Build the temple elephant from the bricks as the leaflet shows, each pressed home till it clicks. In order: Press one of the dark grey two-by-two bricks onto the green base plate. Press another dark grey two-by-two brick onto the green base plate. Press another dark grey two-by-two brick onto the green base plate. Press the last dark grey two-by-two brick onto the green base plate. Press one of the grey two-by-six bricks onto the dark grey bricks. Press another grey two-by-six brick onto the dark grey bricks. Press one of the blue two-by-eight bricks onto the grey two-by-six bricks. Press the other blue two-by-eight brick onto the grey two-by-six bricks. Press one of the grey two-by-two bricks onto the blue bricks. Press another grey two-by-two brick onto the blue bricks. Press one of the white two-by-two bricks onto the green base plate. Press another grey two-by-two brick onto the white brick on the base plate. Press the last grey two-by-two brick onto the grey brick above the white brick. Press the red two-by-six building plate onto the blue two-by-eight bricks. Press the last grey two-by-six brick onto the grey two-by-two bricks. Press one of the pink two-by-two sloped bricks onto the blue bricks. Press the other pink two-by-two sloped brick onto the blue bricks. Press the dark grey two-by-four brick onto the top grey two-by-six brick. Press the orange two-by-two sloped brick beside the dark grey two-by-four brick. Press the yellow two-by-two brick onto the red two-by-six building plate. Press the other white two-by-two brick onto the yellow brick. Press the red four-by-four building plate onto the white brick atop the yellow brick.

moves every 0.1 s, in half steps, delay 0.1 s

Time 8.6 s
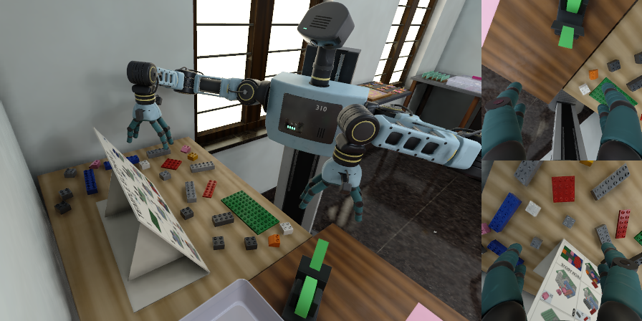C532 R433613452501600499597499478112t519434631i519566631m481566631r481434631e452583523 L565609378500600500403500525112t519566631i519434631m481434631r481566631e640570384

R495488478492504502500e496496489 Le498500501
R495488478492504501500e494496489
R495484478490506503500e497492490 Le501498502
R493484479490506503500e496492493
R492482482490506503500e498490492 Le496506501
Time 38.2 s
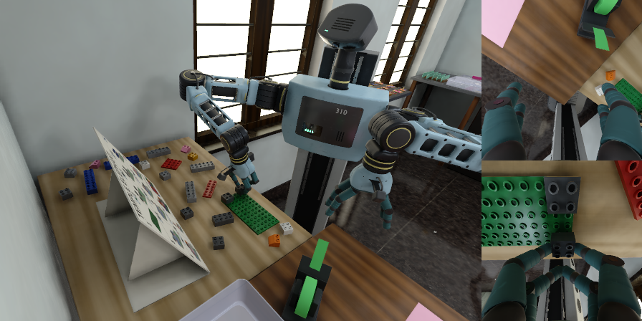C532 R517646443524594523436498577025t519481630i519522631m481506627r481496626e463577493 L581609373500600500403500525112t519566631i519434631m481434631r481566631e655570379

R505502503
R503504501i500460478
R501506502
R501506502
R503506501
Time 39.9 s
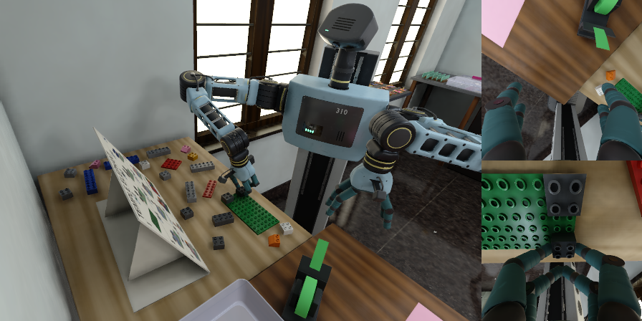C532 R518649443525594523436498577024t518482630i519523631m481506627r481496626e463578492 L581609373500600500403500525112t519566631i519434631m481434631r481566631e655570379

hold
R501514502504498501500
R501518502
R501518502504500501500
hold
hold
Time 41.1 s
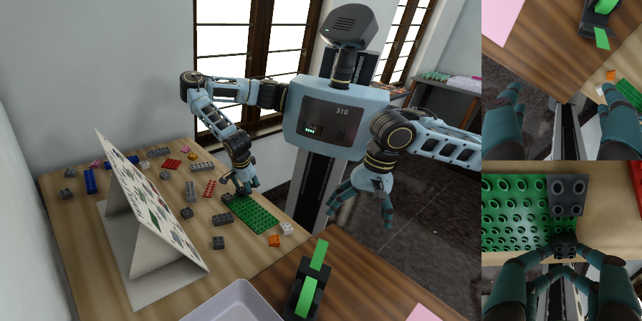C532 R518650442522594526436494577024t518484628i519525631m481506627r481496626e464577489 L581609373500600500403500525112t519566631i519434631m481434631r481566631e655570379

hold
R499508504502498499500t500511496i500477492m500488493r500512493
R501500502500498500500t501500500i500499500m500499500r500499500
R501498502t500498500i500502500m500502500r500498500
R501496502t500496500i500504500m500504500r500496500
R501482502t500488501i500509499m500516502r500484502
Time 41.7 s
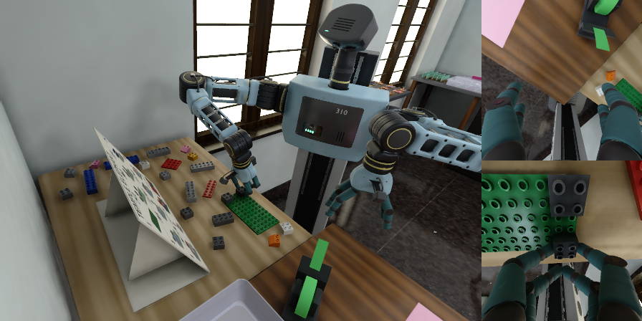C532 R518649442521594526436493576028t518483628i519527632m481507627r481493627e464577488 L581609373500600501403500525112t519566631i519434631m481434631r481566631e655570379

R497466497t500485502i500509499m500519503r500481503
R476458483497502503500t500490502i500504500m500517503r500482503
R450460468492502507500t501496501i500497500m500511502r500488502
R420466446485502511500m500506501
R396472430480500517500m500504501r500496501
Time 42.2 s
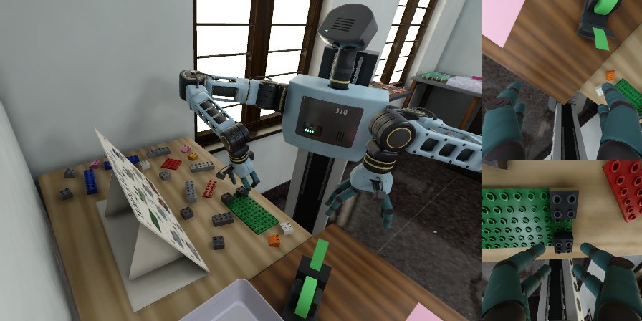C532 R516644441521595525436494577049t518469630i519535631m481525630r481475630e464576490 L581609373500600500403500525112t519566631i519434631m481434631r481566631e655570379

R382478420477500520500e501488502
R377482415476502522500e502486493
R377488417476502522500m500501500e503486489
R383494422477502520500
R407506439482500516500
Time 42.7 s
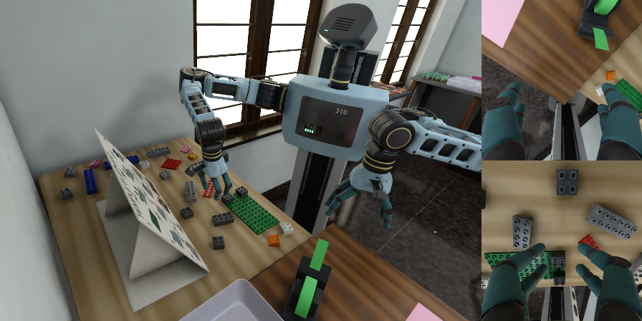C532 R489638423508599509438498578046t519469631i519531631m481530631r481470631e464573491 L581609373500600500403500525112t519566631i519434631m481434631r481566631e655570379

R436520457489500512500
R466528477
R486528490
R497518499
hold
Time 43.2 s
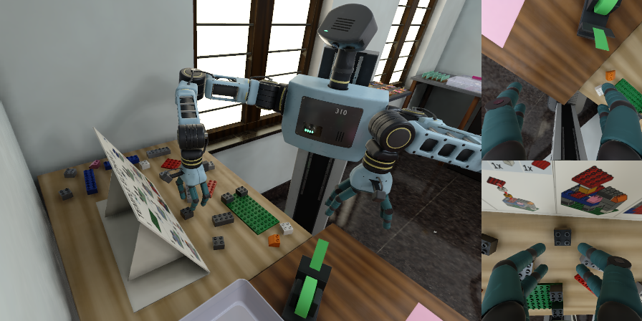C532 R475642414501600501438500578046t519469631i519531631m481530631r481470631e464574488 L581609373500600500403500525112t519566631i519434631m481434631r481566631e655570379

R503502501498500501500
hold
hold
R501500502
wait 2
R501512502t500502500i500496499m500496499r500504499
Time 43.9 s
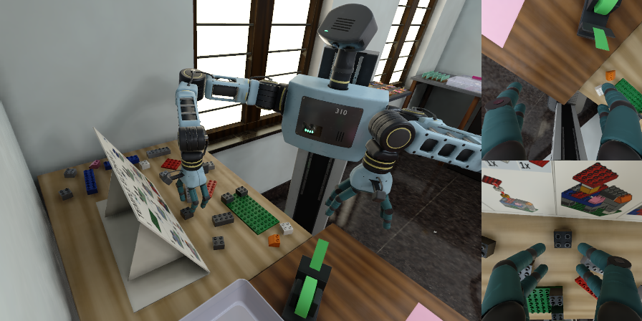C532 R475643413500600500438500578046t519469631i519531631m481530631r481470631e464574488 L581609373500600500403500525112t519566631i519434631m481434631r481566631e655570379

R499524503498502501500t500508499i500486497m500486497r500513497
R499534503t500503500i500494499m500494499r500506499
R500536500t500500501i500502501m500502501r500498501
R500532500
R502522499m500505501
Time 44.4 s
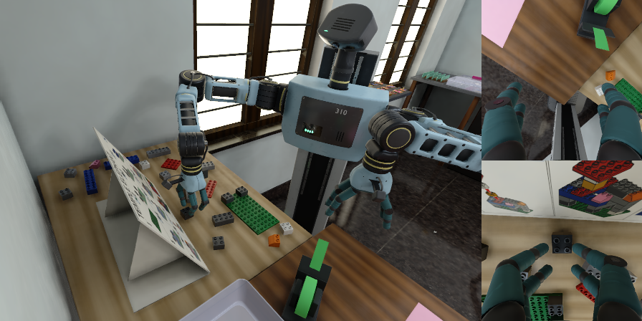C532 R474649414500600500439500579034t519473631i519524630m481523630r481477630e464576488 L581609373500600500403500525112t519566631i519434631m481434631r481566631e655570379

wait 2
Rr500499500
R501500502
hold
Rt500507500i500494500m500494500r500506500
Rt500513500i500488500m500488500r500512500
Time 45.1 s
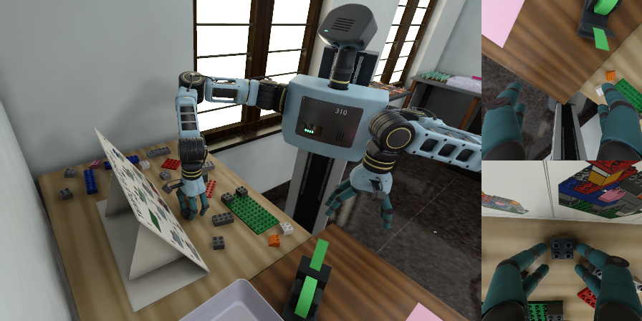C532 R474652413500600500439500579040t519472631i519528631m481528631r481472631e464577487 L581609373500600500403500525112t519566631i519434631m481434631r481566631e655570379

Rt500513500i500488500m500488500r500512500
Rt500503499i500495499m500496499r500504499
Rt500511495i500481493m500486494r500514494
Rt500520490i500468484m500474486r500526486
Rt500524488i500462479m500470482r500530482
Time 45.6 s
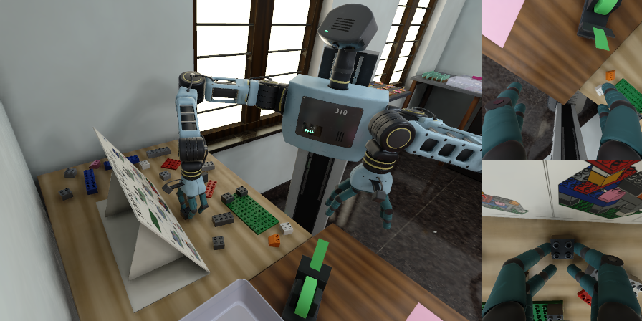C532 R474652413500600500439500579027t519480631i519523632m481516630r481484630e464577487 L581609373500600500403500525112t519566631i519434631m481434631r481566631e655570379

Rm500480488r500520488
Rt500526488i500460478m500480488r500520488
hold
Rt499525489
hold
R503494501
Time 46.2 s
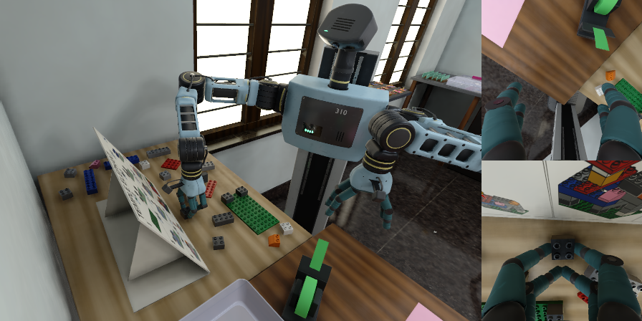C532 R474652413500600500439500579025t519481630i519522631m481505626r481495626e464577487 L581609373500600500403500525112t519566631i519434631m481434631r481566631e655570379

R503480501
R505462503
R520454502
R543456503503500501500
R579466504503498501500
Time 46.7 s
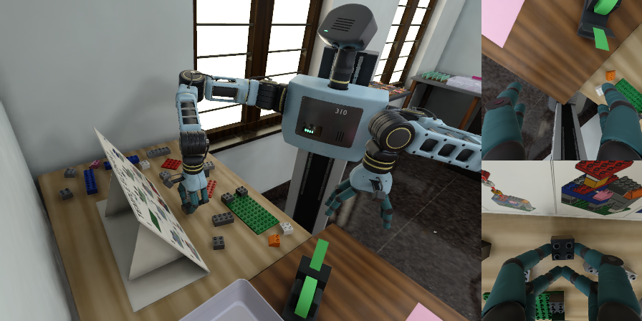C532 R476646414500600499439500579025t518481630i519522631m481505626r481495626e464576488 L581609373500600500403500525112t519566631i519434631m481434631r481566631e655570379

R611478505503498501500e509482462
R634486506503498503500
R645492507503498503500
R647500508503498501500
R639506508503498501500
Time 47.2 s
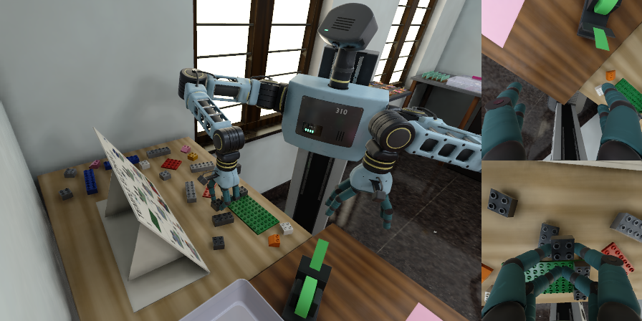C532 R498642414497600501438497578024t518481630i519522631m481505626r481495626e466572480 L581609373500600500403500525112t519566631i519434631m481434631r481566631e655570379

R609516507502498499500e531494427
R577526505
R543530503
R520526502
R505516503
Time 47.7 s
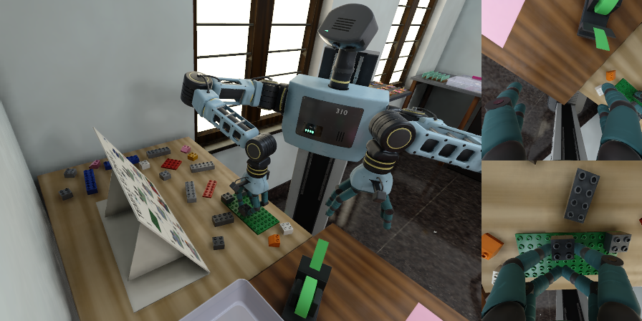C532 R520646414496600503437496577024t518481630i519522631m481505626r481495626e471571466 L581609373500600500403500525112t519566631i519434631m481434631r481566631e655570379

R501508502i499460477
hold
hold
hold
Rt501525490i499460477
Ri499460477
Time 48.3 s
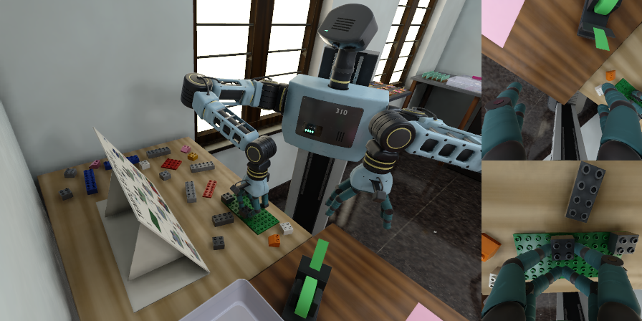C532 R521648414497600503437496577024t518481630i519522631m481505626r481495626e471572466 L581609373500600500403500525112t519566631i519434631m481434631r481566631e655570379

Ri499460477
Rt500525489i498460477
Ri498460477
Ri499460477
Ri499460477
R501502502i499460477
R499504503499498498500i499460477
R499506503i499460477
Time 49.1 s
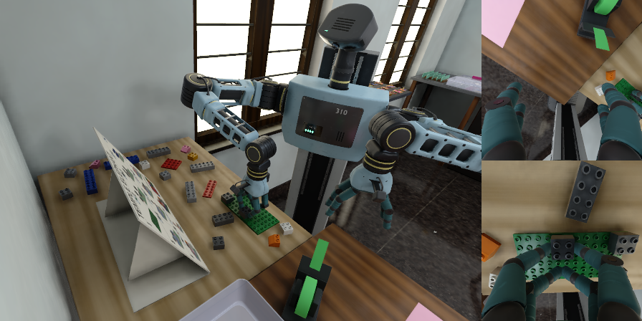C532 R521648414497600503437496577025t519481631i519522631m481505626r481495626e471572466 L581609373500600500403500525112t519566631i519434631m481434631r481566631e655570379

R499506503i499460477
R501506502i499460477
Ri499460477
R501502502i499460477
Ri499460477
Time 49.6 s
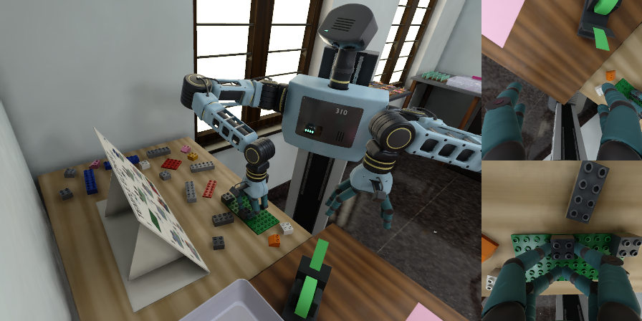C532 R521650415498600502436497577025t519481631i519522631m481505626r481495626e471573466 L581609373500600500403500525112t519566631i519434631m481434631r481566631e655570379

Ri499460477
Ri499460477
Ri499460477
R501502502i499460477
R501506502i499460477
R501510502i499460477
R501512502i499460477
R501516502i499460477
R501518502i499460477
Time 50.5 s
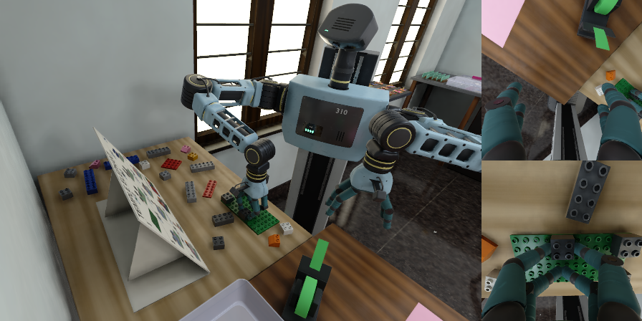C532 R521650415498600502436497577024t519481630i519522631m481505626r481495626e471573466 L581609373500600500403500525112t519566631i519434631m481434631r481566631e655570379

R501520502t500524490i499460477
R499520503502500499500t500525488i500460478
R499520503
hold
hold
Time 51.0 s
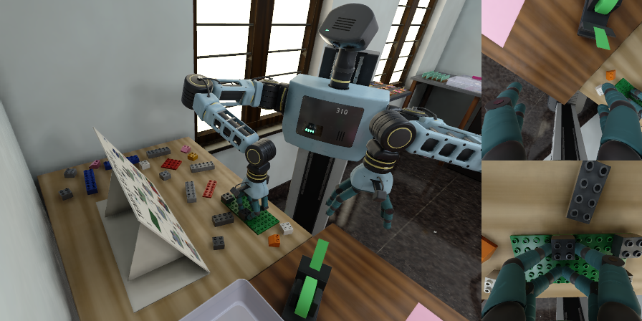C532 R521651414497600501436497577024t519482630i519522631m481505626r481495626e471574466 L581609373500600500403500525112t519566631i519434631m481434631r481566631e655570379

R499522503505500494500
R499524503
R499524503504500492500
hold
hold
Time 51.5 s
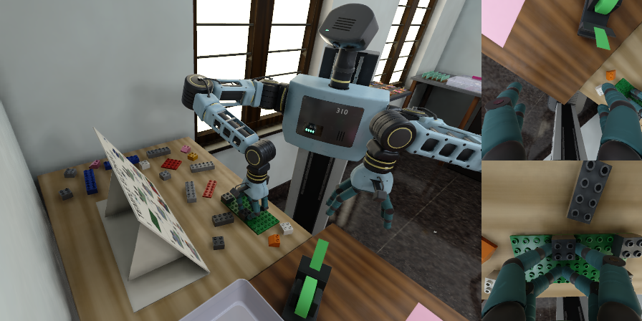C532 R521651414498600502436497577024t519482629i519523631m481505626r481495626e471574465 L581609373500600500403500525112t519566631i519434631m481434631r481566631e655570379

hold
R497526503506500494500
R497530503
R497530503506500494500
hold
R497530503
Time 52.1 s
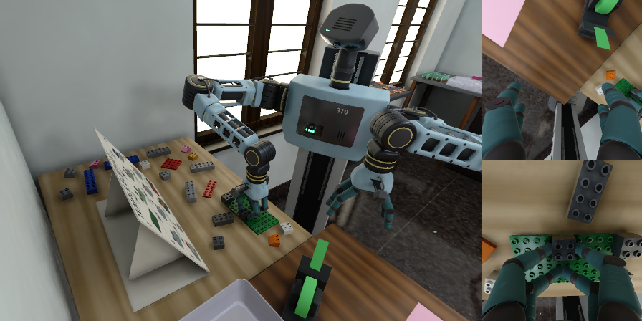C532 R521651414498600504436496577024t519483629i519523630m481505626r481495626e471574465 L581609373500600500403500525112t519566631i519434631m481434631r481566631e655570379

hold
hold
R497532503
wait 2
R499516503503500497500t500512496i500478493m500490495r500511495
R501502502502500499500t500499500i500499500m500499500r500499500
R501498502t500498500i500502500m500502500r500498500
R501496502499500498500t500495501i500503500m500504500r500496500
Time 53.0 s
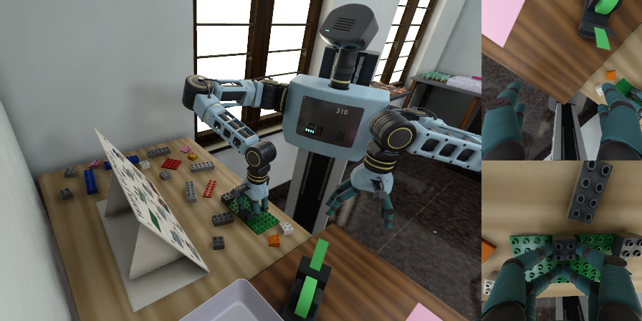C532 R521651414497600504436495577025t519483629i519524630m481506626r481494626e472574464 L581609373500600500403500525112t519566631i519434631m481434631r481566631e655570379

R501494504t500488502i500508500m500515502r500485502
R501488504t500486502i500510500m500518504r500482504
R499480504497500497500t500487502i500505500m500517504r500483504
R499474503494500495500t500496501i500499501m500512503r500488503
R499474503t500501500i500497500m500508501
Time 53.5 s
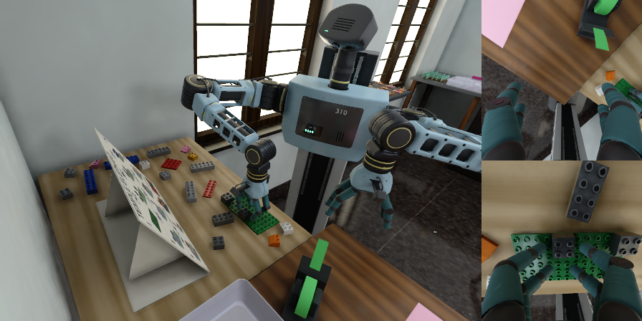C532 R521649414498600504436496577049t519468631i519534631m481522630r481477630e471573465 L581609373500600500403500525112t519566631i519434631m481434631r481566631e655570379

R499478504495498497500i500497500
R499486504r500498500
hold
Rr500499500
Rr500499500
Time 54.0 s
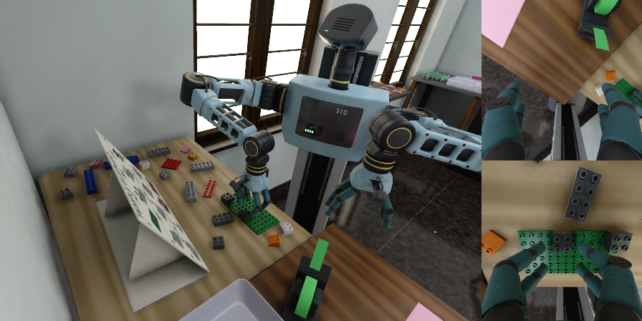C532 R520645415500600500436500577045t519469631i519531631m481530631r481470631e470572469 L581609373500600500403500525112t519566631i519434631m481434631r481566631e655570379

hold
Rt500505500i500495500m500496500r500505500
R501500502500502500500
Rt500505500i500495500m500496500r500505500
Rt500505500i500495500m500496500r500505500
Rt500505500i500495500m500496500r500505500
Rt500504500i500495500m500496500r500505500
